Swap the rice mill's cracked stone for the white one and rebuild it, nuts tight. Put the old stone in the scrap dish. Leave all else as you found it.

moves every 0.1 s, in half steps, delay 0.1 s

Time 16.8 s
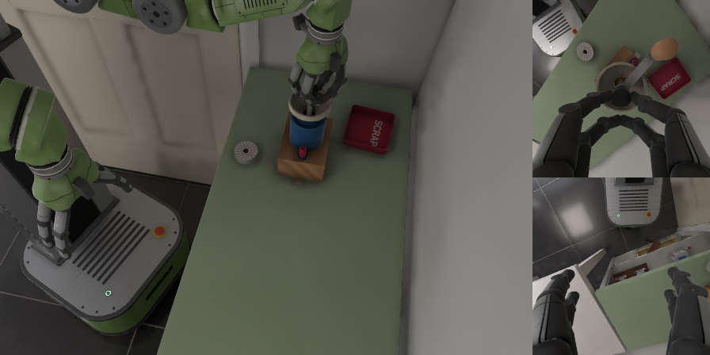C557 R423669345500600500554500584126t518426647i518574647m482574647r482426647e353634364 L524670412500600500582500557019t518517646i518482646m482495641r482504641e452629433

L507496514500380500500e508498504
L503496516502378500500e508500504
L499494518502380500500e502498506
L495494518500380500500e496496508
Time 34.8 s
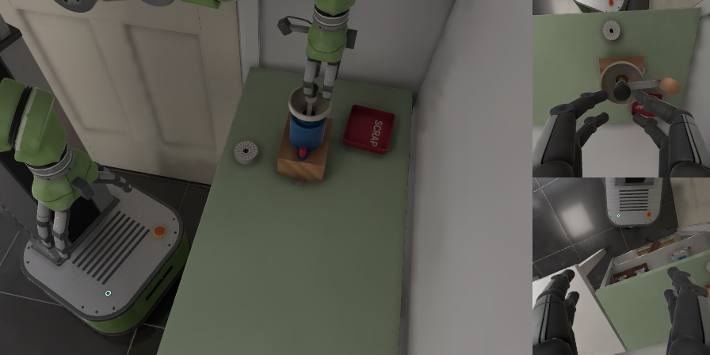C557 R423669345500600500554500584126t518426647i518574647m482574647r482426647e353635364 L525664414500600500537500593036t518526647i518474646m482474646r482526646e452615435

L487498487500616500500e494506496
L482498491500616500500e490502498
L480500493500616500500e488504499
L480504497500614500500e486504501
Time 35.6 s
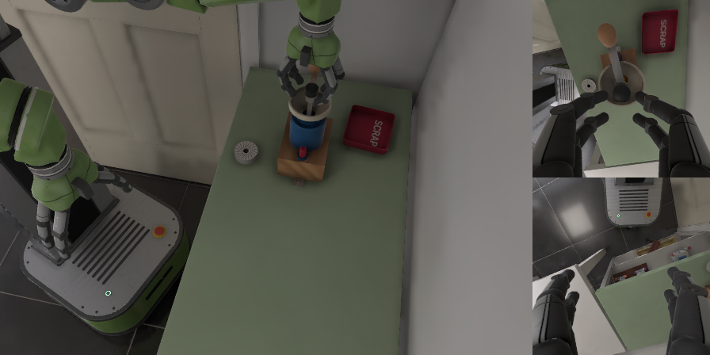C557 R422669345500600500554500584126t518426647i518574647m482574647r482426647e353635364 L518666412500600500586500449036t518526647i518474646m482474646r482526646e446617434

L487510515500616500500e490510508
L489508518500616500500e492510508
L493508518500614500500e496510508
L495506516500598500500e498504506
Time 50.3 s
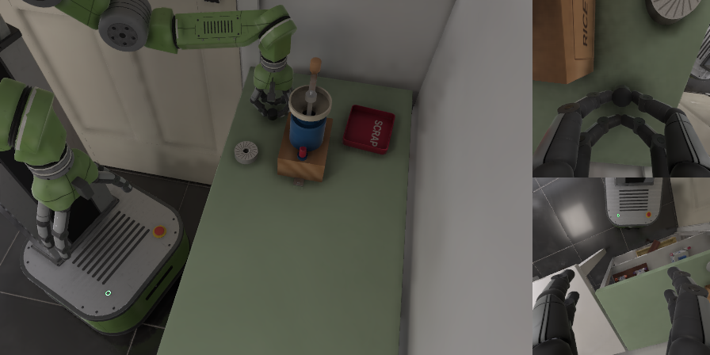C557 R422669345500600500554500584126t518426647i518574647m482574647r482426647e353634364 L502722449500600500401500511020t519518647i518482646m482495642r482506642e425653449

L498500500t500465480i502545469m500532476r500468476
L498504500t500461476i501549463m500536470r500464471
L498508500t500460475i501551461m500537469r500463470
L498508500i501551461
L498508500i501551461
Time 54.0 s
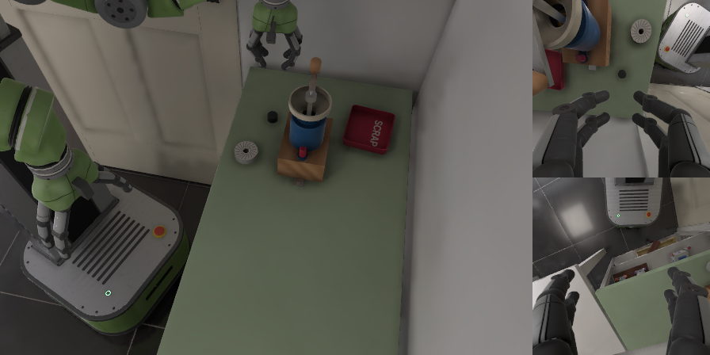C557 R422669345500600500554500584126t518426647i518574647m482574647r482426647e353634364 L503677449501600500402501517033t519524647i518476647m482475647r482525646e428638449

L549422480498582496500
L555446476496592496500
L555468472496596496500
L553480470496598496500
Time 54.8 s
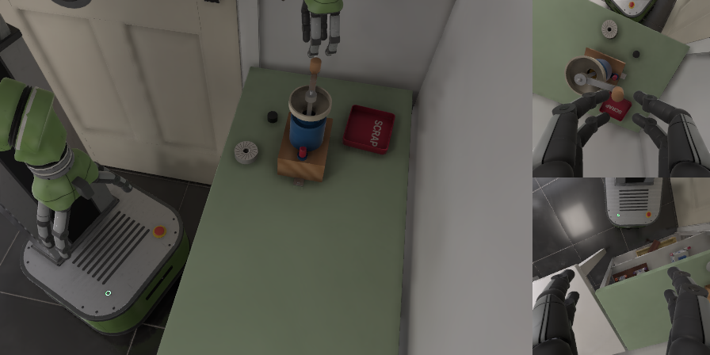C557 R423669345500600500554500584126t518426647i518574647m482574647r482426647e353634364 L526660438500600492494507600033t519524647i518476647m482475647r482525646e450617446

L517508485498544498500e522492495
L504520494498518498500e508512498
L498516500e500514500
hold
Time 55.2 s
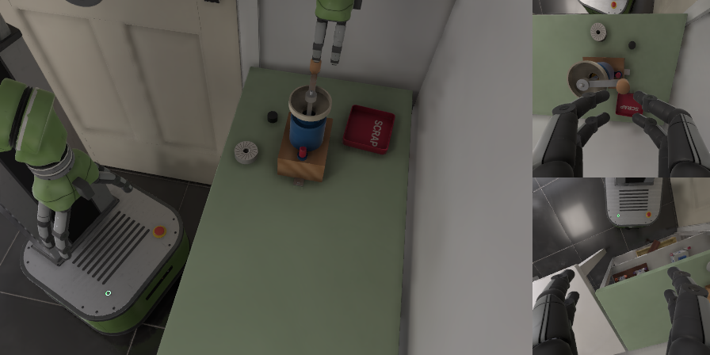C557 R423669345500600500554500584126t518426647i518574647m482574647r482426647e353634364 L529662435497600491521510597033t519524647i518476647m482475647r482525646e455614445

hold
hold
hold
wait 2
L492502500502494500500
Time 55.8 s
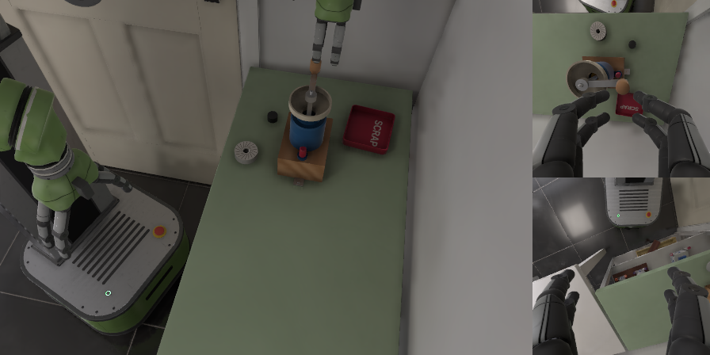C557 R423669345500600500554500584126t518426647i518574647m482574647r482426647e353634364 L530662435498600491521509597033t519524647i518476647m482475647r482525646e455614445

L490510500502490500500
L492522500
L496532500500498500500
L498532500
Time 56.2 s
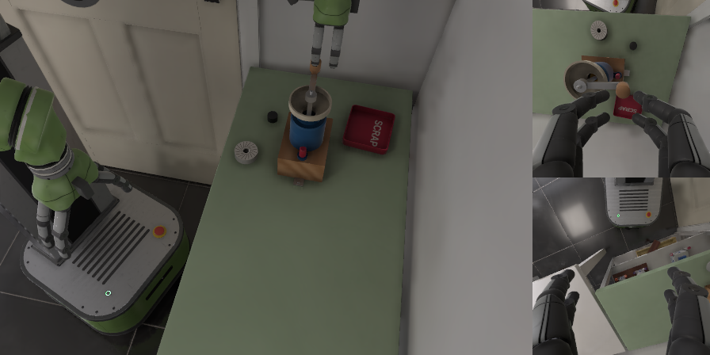C557 R422669345500600500554500584126t518426647i518574647m482574647r482426647e353634364 L529665435498600492516509598033t519524647i518476647m482475647r482525646e454616445

L498526500t500497500i500503500m500503500r500497500
L496514500t500491500i500509500m500508500r500492500
Lt500488500i500512500m500512500r500488500
Lt500497500i500505500m500506500r500494500
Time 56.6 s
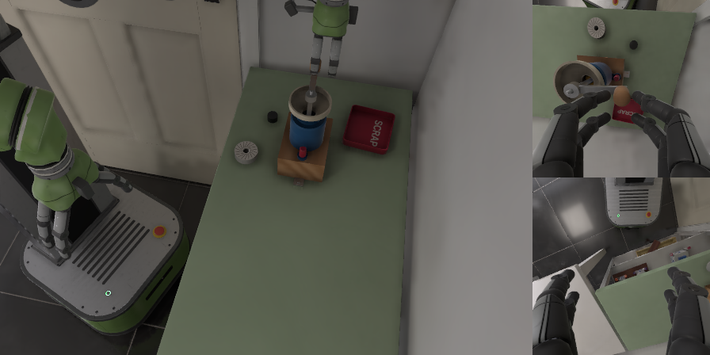C557 R423669345500600500554500584126t518426647i518574647m482574647r482426647e353634364 L529671435498600492516509598026t519521647i518479647m482478647r482522647e453620445

L498496500t500489495i500516493m500515494r500485494
L498498500500498500500t500474485i500536478m500532480r500468480
Lt500463475i500549461m500543465r500457465
Lm500535472r500465472
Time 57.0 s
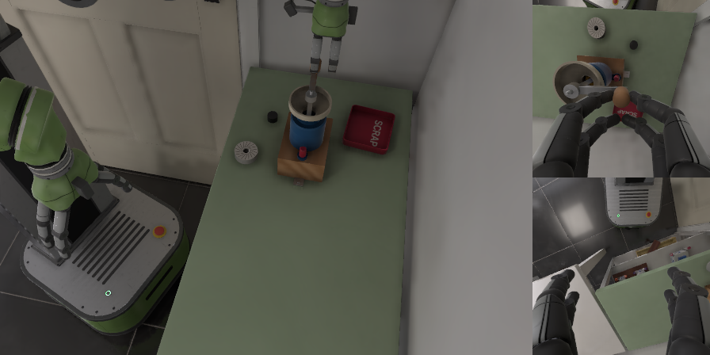C557 R422669345500600500554500584126t518426647i518574647m482574647r482426647e353634364 L528671435498600492516509598017t519516646i518483646m482495642r482506642e453620445

Lt500463476i500551461m500536472r500464472
hold
hold
L498494498504500498500
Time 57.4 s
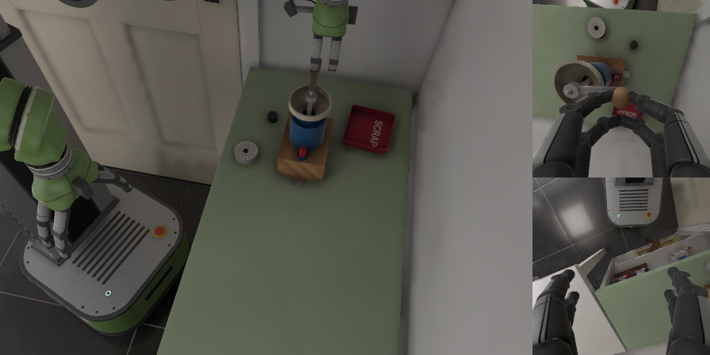C557 R423669345500600500554500584126t518426647i518574647m482574647r482426647e353634364 L528671435498600492515509598015t519515645i518483646m482496641r482505641e453620445

L498488496510500498500
L496484494512500499500
L496480494512500497500
L496474496
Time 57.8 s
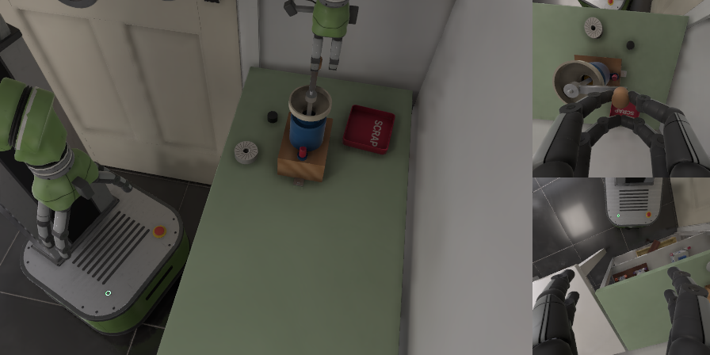C557 R423669345500600500554500584126t518426647i518574647m482574647r482426647e353634364 L529669435499600498516502599015t519515645i518483646m482496641r482505641e453619444

L496466500
L498466500
L498472500
L496484500
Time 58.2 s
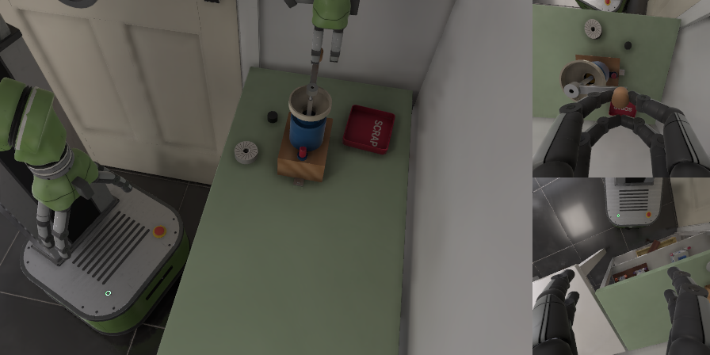C557 R422669345500600500554500584126t518426647i518574647m482574647r482426647e353634364 L529663435500600500516500599015t519514645i518483646m482496641r482505641e453616443

L498492500t500464477i500551459
hold
hold
L496498500
hold
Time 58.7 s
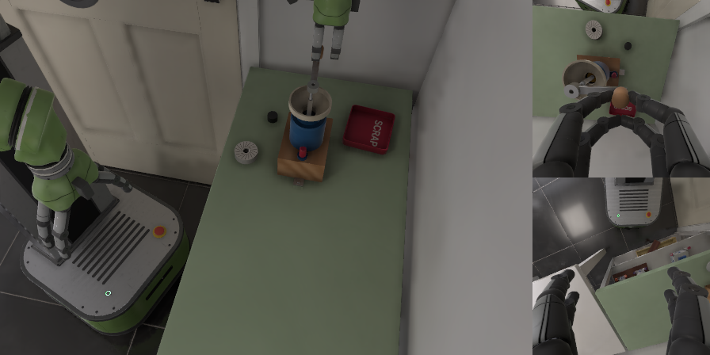C557 R423669345500600500554500584126t518426647i518574647m482574647r482426647e353634364 L529661435500600500516500599015t519514645i518483646m482496641r482505641e453615443

hold
hold
L494496490500512500500
L489492477500528500500
L478488455498552500500
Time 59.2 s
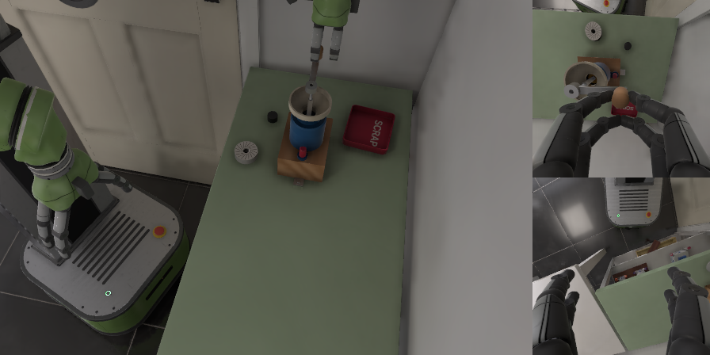C557 R423669345500600500554500584126t518426647i518574647m482574647r482426647e353634364 L528661433500600500522500598015t519514645i518483646m482496641r482505641e453614442

L467486434498574502500
L456492416498586502500
Re502498500 L448504404498590500500e473514467
Re502496500 L440528399498592502500e467530466
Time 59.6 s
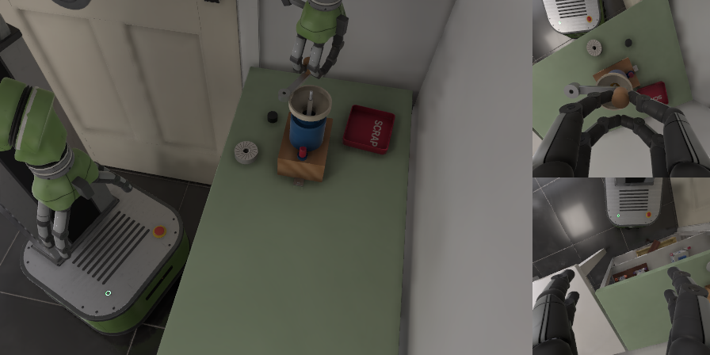C557 R423669345500600500554500584126t518426647i518574647m482574647r482426647e353634364 L521660418499600499570501571015t519514645i518483646m482496641r482505641e449612438

L434548403498588502500
L434564409498580502500
L436576419498568502500
L443586435498556502500
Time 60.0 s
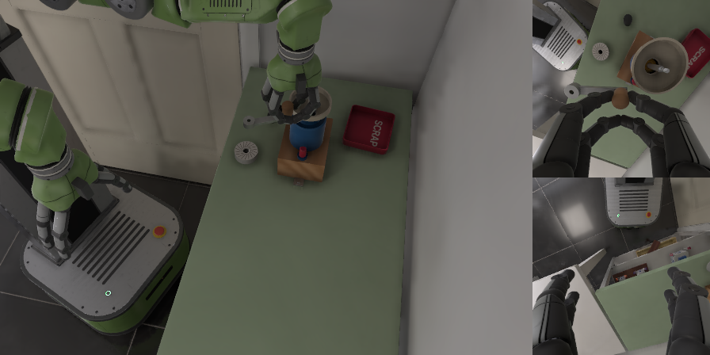C557 R422669344500600500554500584126t518426647i518574647m482574647r482426647e353634364 L508671397498600500599502516015t519514645i518483646m482496641r482505641e441619431

L454594452498542502500
L469596473498526502500
L485592487498512500500
L494588498e498532500
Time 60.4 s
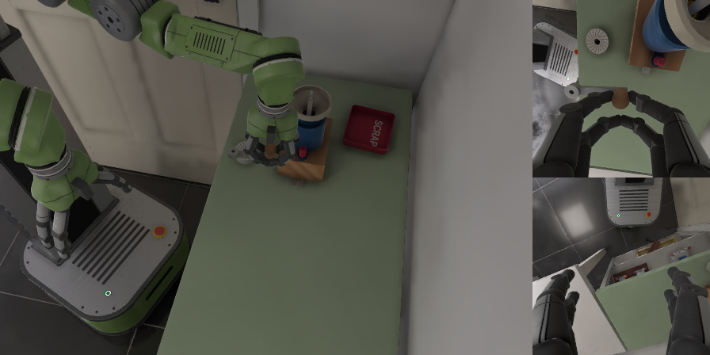C557 R422669344500600500554500584126t518426647i518574647m482574647r482426647e353634364 L499692388496600500599504488015t519514645i518483646m482496641r482505641e436628428

L498584502t499465478
L500576502
L500568502
L502558502
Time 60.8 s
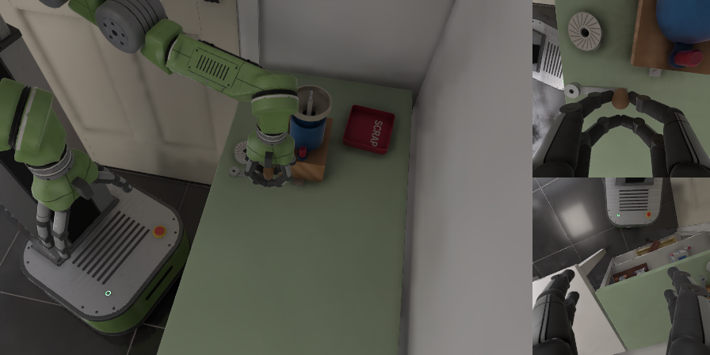C557 R422669345500600500554500584126t518426647i518574647m482574647r482426647e353634364 L499709387496600500599504487015t518514645i518484646m482496641r482505641e436635428

L500548502
L500534502
L498522502t500472485i500543472m500529480r500471480
L498510502t500490496i500517494m500511495r500489495
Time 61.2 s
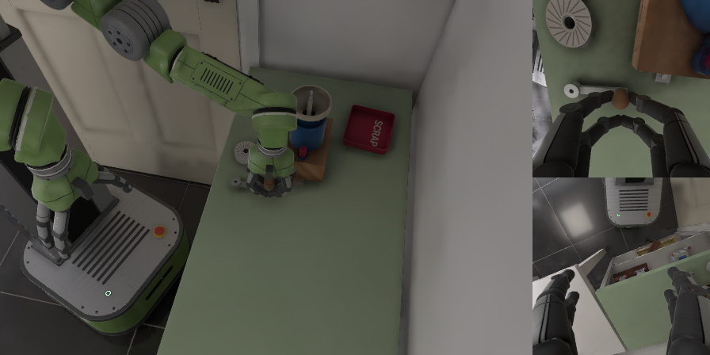C557 R422669344500600500554500584126t518426647i518574647m482574647r482426647e353634364 L499719387496600499599504488015t518514645i518484646m482496641r482505641e437639427

Lt500501500i500500501m500500501r500500501
Lt500501500i500499500m500499500r500501500
L500502502t500501499i500499499m500499499r500501499
Lt500501500i500499499m500499499r500501499
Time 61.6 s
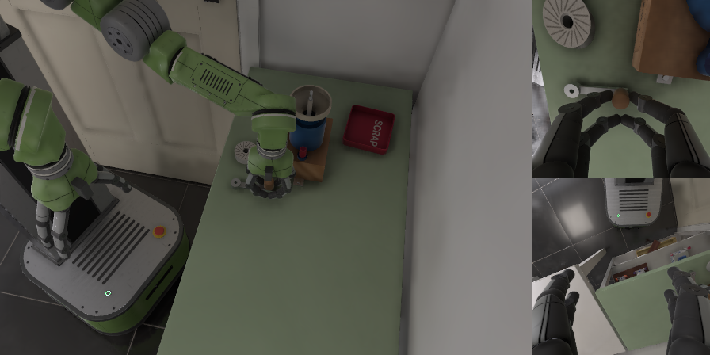C557 R422669345500600500554500584126t518426647i518574647m482574647r482426647e353634364 L499720388496600499599504488020t518517646i518481647m482493642r482507642e437640427

Lt500506500i500495500m500493501r500507501
Lt500508501i500494500m500488503r500512503
Lt500506501m500487504r500513504
L498494502t500502501i500498500m500490503r500510503
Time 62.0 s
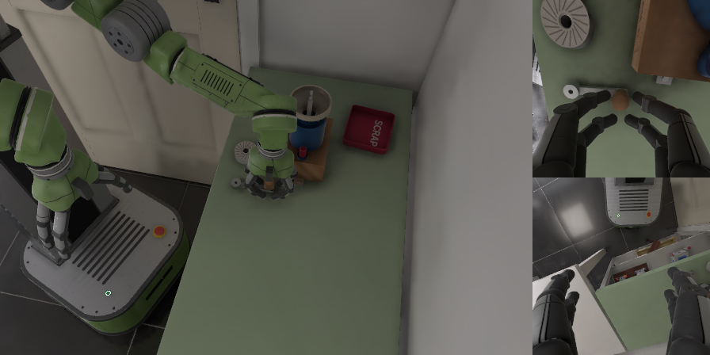C557 R422669344500600500554500584126t518426647i518574647m482574647r482426647e353634364 L499720388496600499599504488031t518523646i518476647m482485644r482515644e437640427

L498482500m500494502r500506502
L498468500m500496501r500504501
L498442500
L498420502
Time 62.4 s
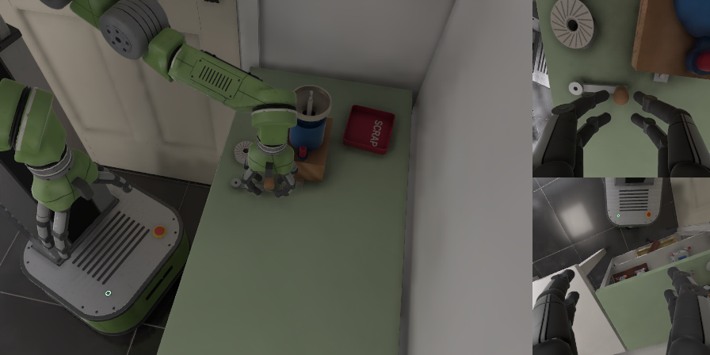C557 R422669344500600500554500584126t518426647i518574647m482574647r482426647e353634364 L499715388496600499599504488033t518524647i518475647m482477646r482523646e436639427

L498406502
L498404502t500503500i500498500m500497500r500503500
L500404500t500509500i500492500m500491500r500509500
L500404500t500513500i500487500m500486500r500514500
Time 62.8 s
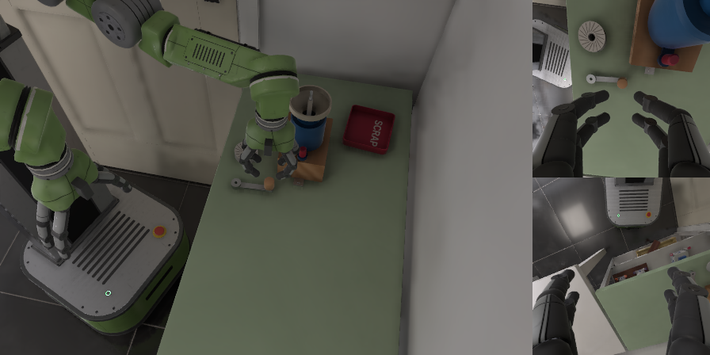C557 R422669345500600500554500584126t518426647i518574647m482574647r482426647e353634364 L499696388497600499599503488036t518526647i518474647m482475646r482525646e435633428

L504404504t500516500i500483500m500483500r500517500e508450496
L506408510502498500500t500517500i500482500m500482500r500518500
L511422519502496500500t500517500i500482500m500482500r500518500
L515446525502496500500e516480503
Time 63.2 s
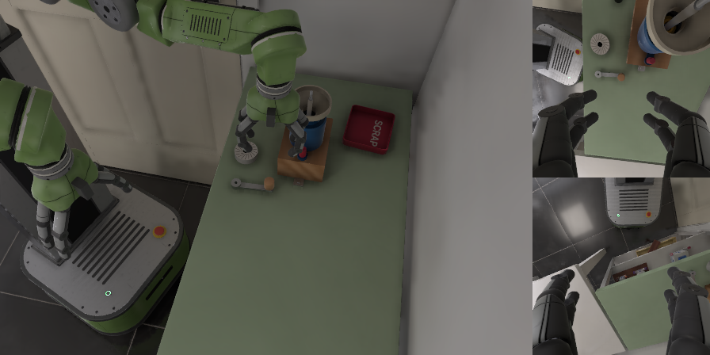C557 R423669344500600500554500584126t518426647i518574647m482574647r482426647e353634364 L500676389497600499599503489075t518546647i518455647m482455647r482545647e436623428

L519468527500496500500
L521490529500494500500
L521500529
L519502529500496498500
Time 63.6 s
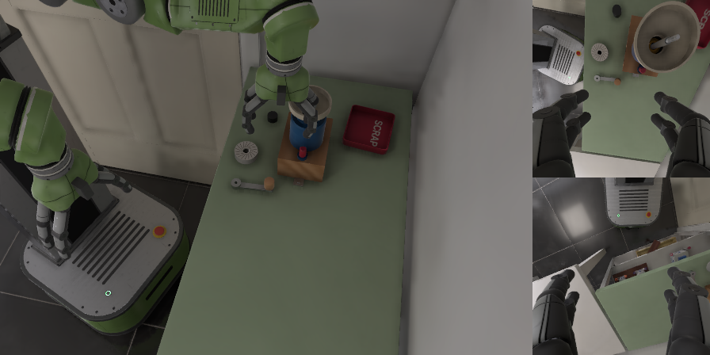C557 R422669344500600500554500584126t518426647i518574647m482574647r482426647e353634364 L505671395497600499600503493093t518554647i518446647m482446647r482554647e438621430

L519500527500494498500
L519500529502494498500
L519500529502494498500
L519502529
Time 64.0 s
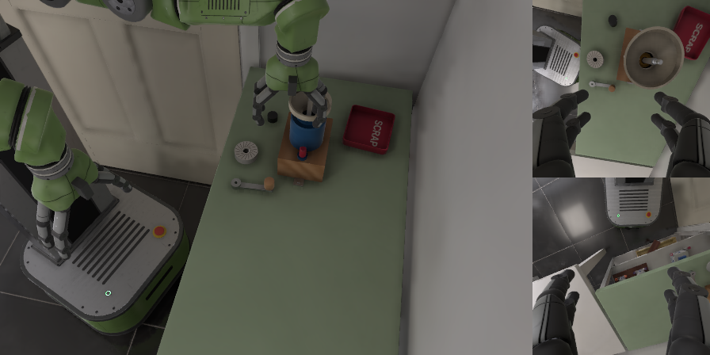C557 R422669345500600500554500584126t518426647i518574647m482574647r482426647e353634364 L509671401498600500600502497093t518554647i518446647m482446647r482554646e440621431

L519500527500496498500
L519500527500494498500
L519500527500494498500
L519500529500496498500
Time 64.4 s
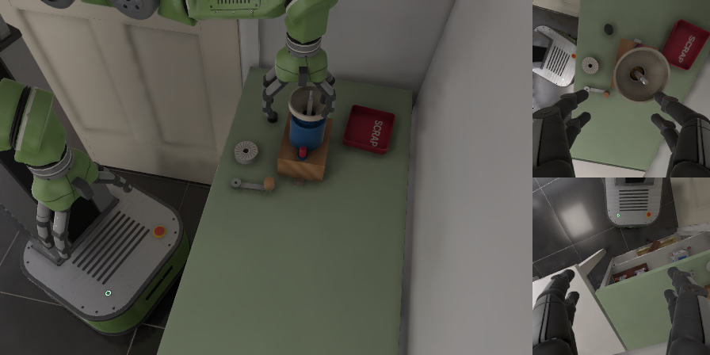C557 R422669345500600500554500584126t518426647i518574647m482574647r482426647e353634364 L514671407499600500600501501093t518554647i518446647m482446647r482554646e442621433

L519500529500496498500
L519500527500494500500
L519502525502494500500
L515504523502496498500
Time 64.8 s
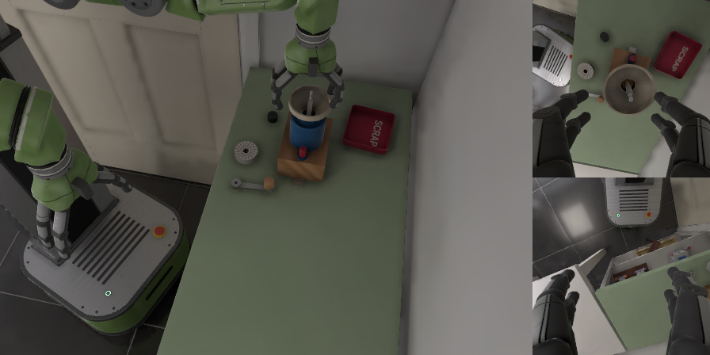C557 R422669345500600500554500584126t518426647i518574647m482574647r482426647e353634364 L518672413499600500600501504093t518554647i518446647m482446647r482554646e445621435

L509518516
L504528508500498498500
L500530504
L498526502t500496500i500502500m500503500r500497500
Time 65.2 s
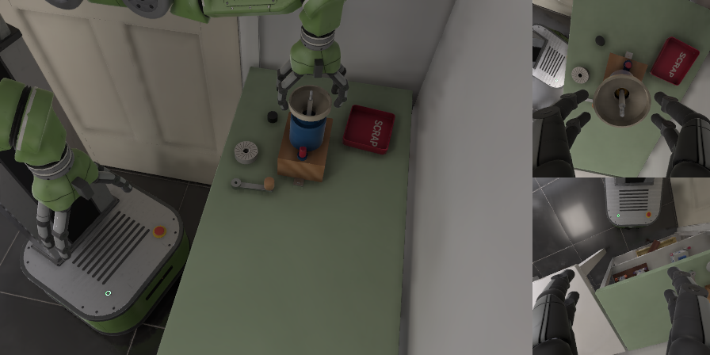C557 R423669345500600500554500584126t518426647i518574647m482574647r482426647e353634364 L521677416500600501600500506093t518554647i518446647m482446647r482554646e447622436

L498516500t500490500i500508500m500508500r500491500
Lt500488500i500511500m500512500r500488500
Li500511500m500512500r500488500
Lt500505500i500501500m500501500r500499500
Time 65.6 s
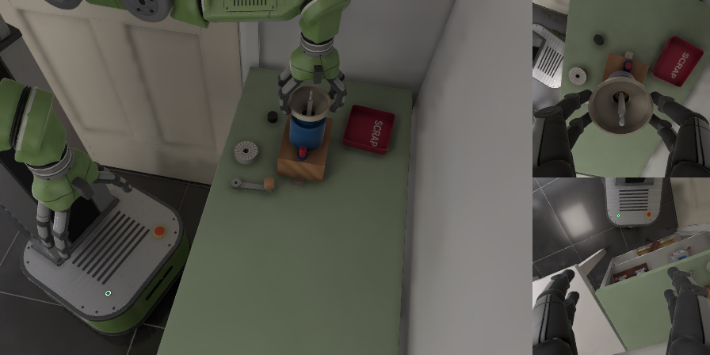C557 R423669345500600500554500584126t518426647i518574647m482574647r482426647e353634364 L521680416500600501600500506079t518547647i518452647m482452647r482547646e446625436

Lt500498500i500509500m500510500r500491500
Lt500490500i500519499m500520499r500481499
Lt500484499i500526497m500527497r500473497
Li500524497m500525497
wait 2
L498486502
L498472500
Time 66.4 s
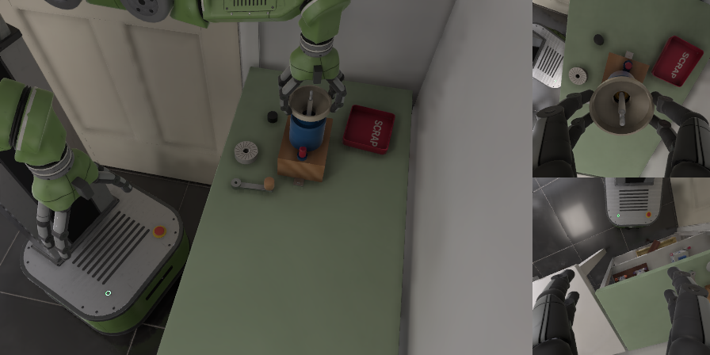C557 R423669345500600500554500584126t518426647i518574647m482574647r482426647e353634364 L521680416500600501600500506077t518547647i518455647m482454647r482547647e446625436

L498458500
L498444500
L498432500
L498430500
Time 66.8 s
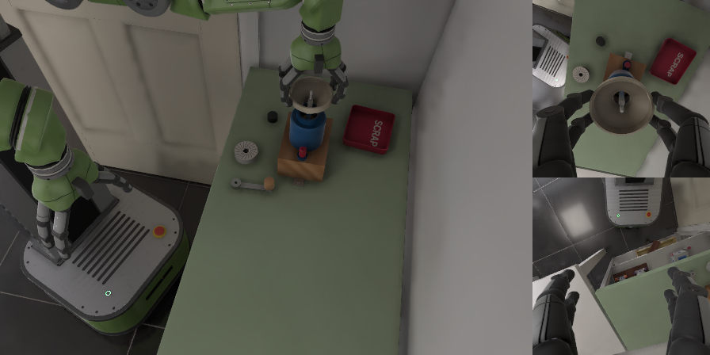C557 R423669345500600500554500584126t518426647i518574647m482574647r482426647e353634364 L521671416500600501600499506077t518547647i518455647m482454647r482547647e447621436

L498442502
L498458502
L496478500
hold
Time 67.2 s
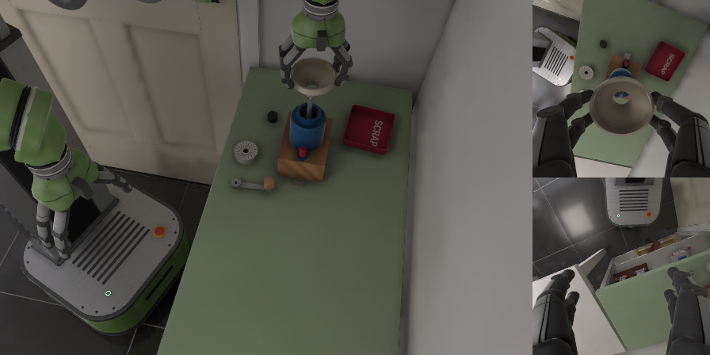C557 R422669345500600500554500584126t518426647i518574647m482574647r482426647e353634364 L521659416500600501600500506077t518547647i518455647m482454647r482547647e448614436

hold
hold
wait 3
L498484500
L498472500
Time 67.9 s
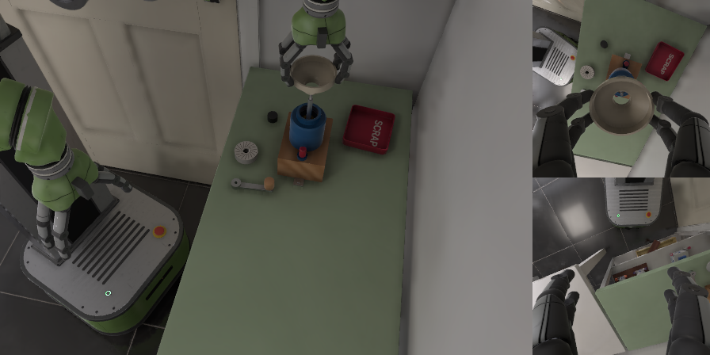C557 R422669345500600500554500584126t518426647i518574647m482574647r482426647e353634364 L521659416500600501600500506077t518547647i518455647m482454647r482547647e448613436

L492472492500504500500
L485486477500508500500
L476516457500516500500
L467546440500522500500
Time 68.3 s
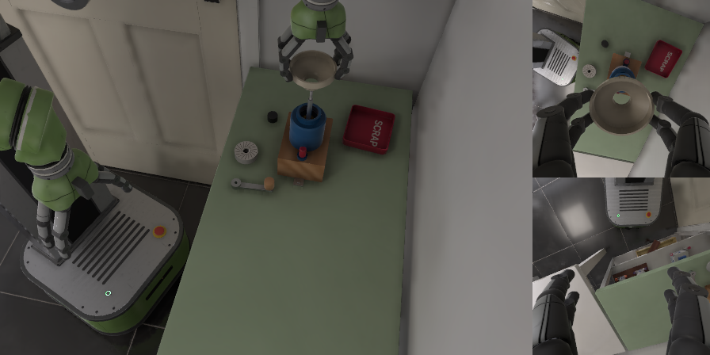C557 R423669345500600500554500584126t518426647i518574647m482574647r482426647e353634364 L519654414500600501600500503077t518547647i518455647m482454647r482547647e448610435

L461562430500526500500
L459568426500528500500
L457570424500528500500
L457568424498528500500
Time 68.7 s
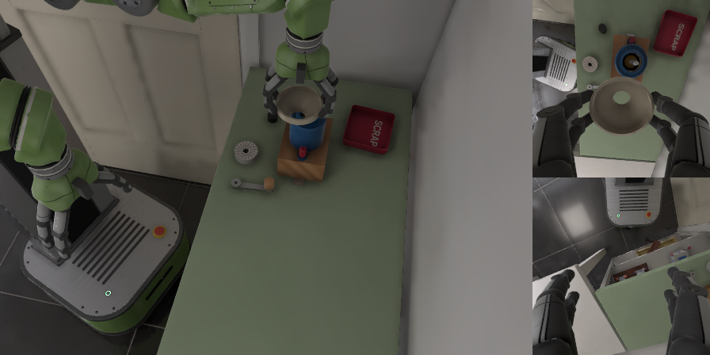C557 R422669344500600500554500584126t518426647i518574647m482574647r482426647e353634364 L512666399500600501599500485077t518547647i518455647m482454647r482547647e443618430

L457568424498528500500
L457568424498530500500
L457570424498530500500
L459568424498528498500
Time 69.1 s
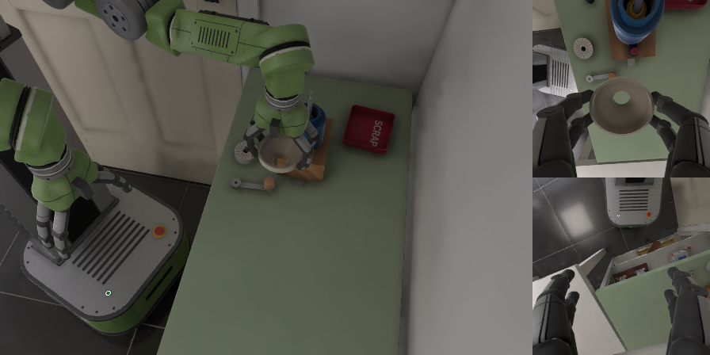C557 R422669344500600500554500584126t518426647i518574647m482574647r482426647e353634364 L503682382500600501593501464077t518547647i518455647m482454647r482547647e439626424

L459568424498528498500
L459568424498528500500
L459568424498528500500
L461566426498528500500
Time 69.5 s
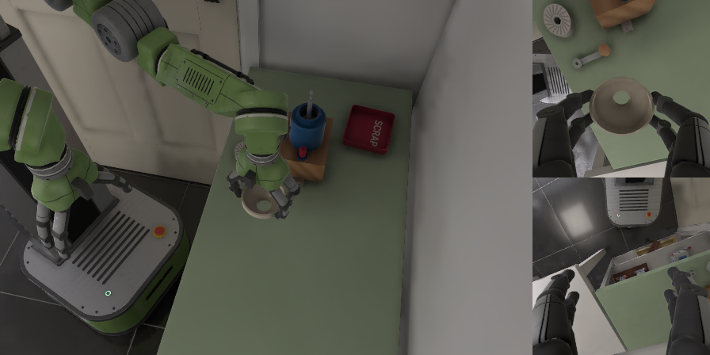C557 R422669344500600500554500584126t518426647i518574647m482574647r482426647e353634364 L495697366500600501583501445077t518547647i518455647m482454647r482547647e437632417

L465560432498526500500
L471552443498522498500
L480540463498514498500
L489530481498508500500
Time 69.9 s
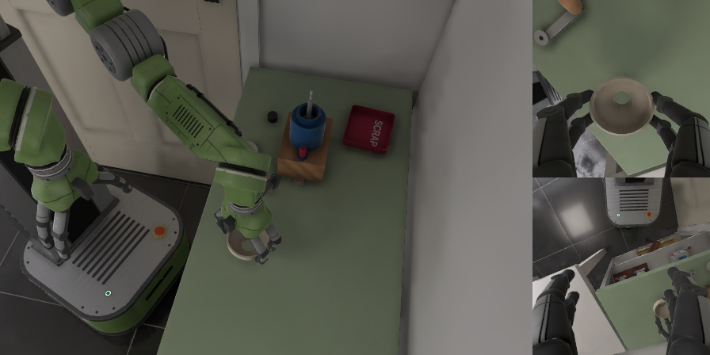C557 R422669344500600500554500584126t518426647i518574647m482574647r482426647e353634364 L488711351500600501571501430077t518547647i518455647m482454647r482547647e437634408

L496522496
L498518502t500489499i500518498m500519498r500479498
L500508502t500496500i500506500m500506500r500493500
Lt500501500i500499500m500499500r500501500
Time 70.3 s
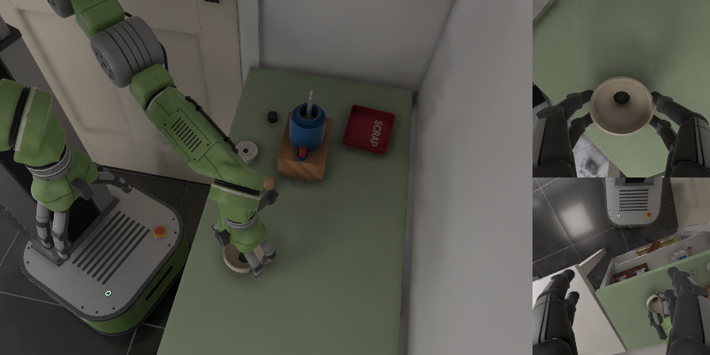C557 R422669344500600500554500584126t518426647i518574647m482574647r482426647e353634364 L486717348500600501569501427077t518547647i518455647m482454647r482547647e438635405

L500500502t500501500i500499500m500499500r500501500
Lt500502500i500499500m500499500r500502500
Lt500502500i500498500m500498500r500502500
Lt500506500i500494500m500494500r500505500
Li500493500m500493500r500506500
Lt500503500m500495500r500504500
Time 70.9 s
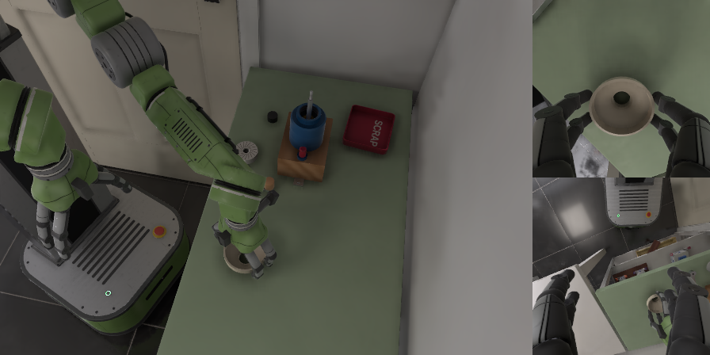C557 R422669344500600500554500584126t518426647i518574647m482574647r482426647e353634364 L486717348500600500569500427085t518552647i518451647m482450647r482551647e438635405

Lr500502500
hold
hold
L500498502
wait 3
L498484502
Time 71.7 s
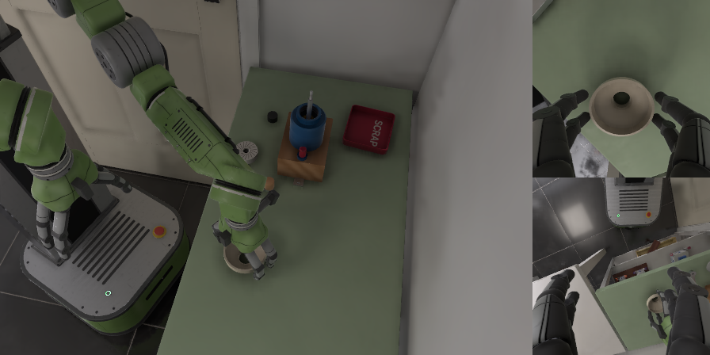C557 R422669344500600500554500584126t518426647i518574647m482574647r482426647e353634364 L486717348500600500569500427093t518555647i518445647m482445647r482554647e438635405

L500468504
L505456514
L513452531t500496500i500502500m500502500r500497500
L526452553500502500500t500490500i500507500m500508500r500492500
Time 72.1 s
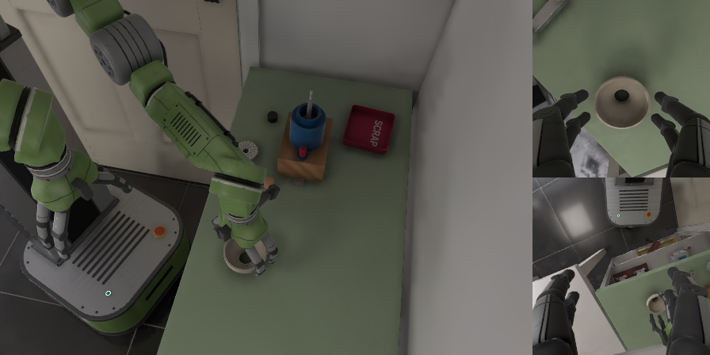C557 R422669344500600500554500584126t518426647i518574647m482574647r482426647e353634364 L487712349500600500569500427093t518555647i518445647m482445647r482554647e437635407

L537454576500504500500t500488500i500511500m500511500r500488500
L544454588500504500500i500511500m500511500r500488500
L548454594500504500500t500495500i500511500m500512500r500488500
L548452594502506500500t500497500i500511500m500511500r500495500
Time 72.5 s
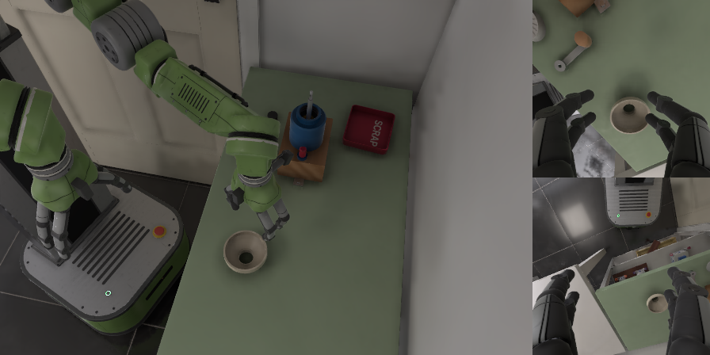C557 R422669344500600500554500584126t518426647i518574647m482574647r482426647e353634364 L494701364501600499567499426072t518543647i518455647m482455647r482544647e437634416

L546452594502506500500t500496500i500505500m500505500r500495500
L546452592502504500500t500496500i500505500m500504500r500496500
L548450594502504500500t500495500
L548450594502506502500t500497499i500504499m500505499r500496499
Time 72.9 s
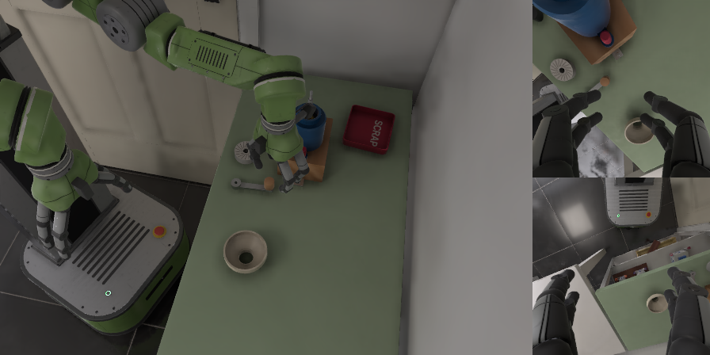C557 R422669344500600500554500584126t518426647i518574647m482574647r482426647e353634364 L504691384501600499564499423059t518539647i518464647m482464647r482536647e438631426

L546452594t500488497i500518496m500518496r500483496
L546454592502504500500t500498500i500500499m500499500r500499500
L544460588502506500500i500496501m500495501r500504501
Re502502500 L535482572e521472523
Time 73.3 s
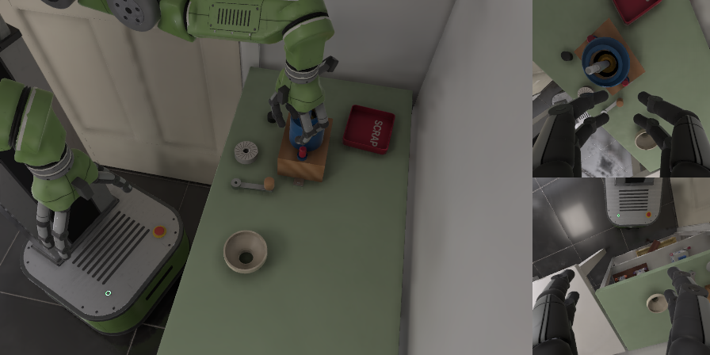C557 R422669345500600500554500584126t518426647i518574647m482574647r482426647e353634364 L515681404500600500562500421039t518530645i518475645m482475645r482526645e443625432

L526504553i500496501
L513524529
L504534510500502498500
L498532500
